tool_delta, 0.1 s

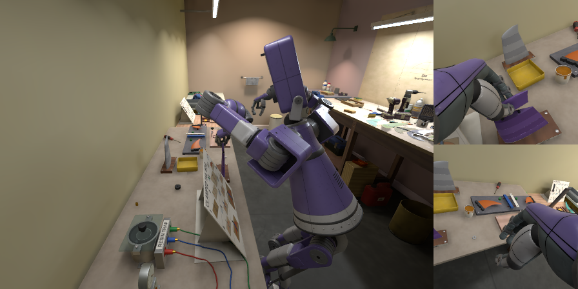R 269 351 1254, -13 98 -15, -75 1 66, 29, tips 15 25 125, 24 69 126, 7 69 125, -10 41 66. L 37 480 1051, -3 96 28, 100 2 3, 5, tips 15 -35 124, 23 -55 125, 6 -56 125, -10 -43 56. Base. Camera 698, 0 42 91, 100 -1 0

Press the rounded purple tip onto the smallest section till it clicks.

R500500500500500500501t500500500m500500500r500500500 L504501503501501501495t500485495i498507497m499508496r500501501 B500500500
